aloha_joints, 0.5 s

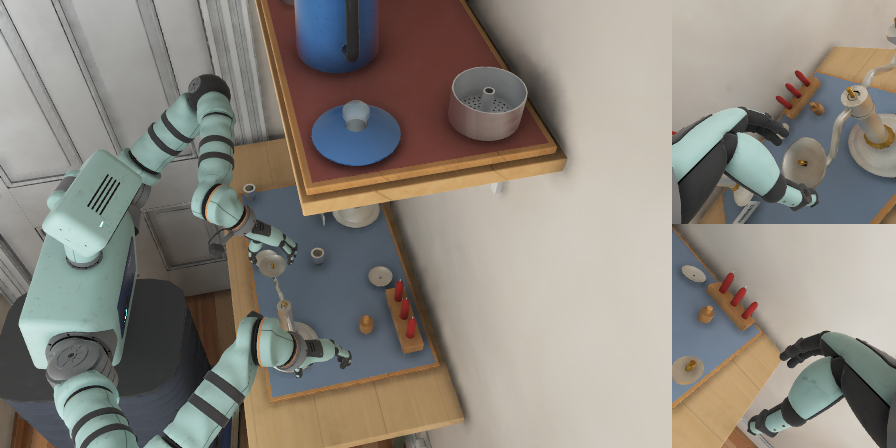R joints 110 86 -71 110 114 -84 65, 543 -238 234, 0 -1 -100, 97 23 0, 70, tips 13 -2 104, 20 80 106, 5 81 105. L joints 136 53 -86 118 119 -98 125, 447 23 227, -3 0 -100, -100 0 3, 64, tips 13 -1 104, 21 -78 105, 5 -78 106. Torso joints 166. Base. Camera 571 -737 1273, 1 63 -78, 100 -5 -3
[2.371, 0.928, -1.502, 2.066, 2.083, -1.710, 2.187, 0.80, 0.013, -0.001, 0.104, 0.021, -0.078, 0.105, 0.005, -0.078, 0.106, 1.916, 1.495, -1.244, 1.927, 1.988, -1.469, 1.127, 0.87, 0.013, -0.002, 0.104, 0.020, 0.080, 0.106, 0.005, 0.081, 0.105, 0.166, 0.000, 0.000, 0.000]

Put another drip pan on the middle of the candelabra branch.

[2.268, 0.937, -1.470, 1.835, 2.032, -1.729, 1.974, 0.87, 0.013, 0.002, 0.104, 0.021, -0.081, 0.105, 0.005, -0.081, 0.106, 1.912, 1.493, -1.246, 1.926, 1.984, -1.466, 1.126, 0.87, 0.013, -0.002, 0.104, 0.020, 0.080, 0.105, 0.005, 0.081, 0.105, 0.167, 0.000, 0.000, 0.000]
